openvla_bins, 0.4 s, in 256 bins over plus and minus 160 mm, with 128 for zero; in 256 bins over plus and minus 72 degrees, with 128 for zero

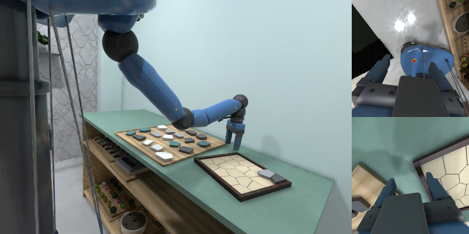R 289 143 933, -10 97 22, 21 24 -95, 74. L -687 152 905, -11 97 23, 99 9 8, 94. Base. Camera 1133, 11 -97 -23

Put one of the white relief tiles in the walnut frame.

82 105 202 133 87 119 202 128 128 128 128 128 128 255 128 128 128
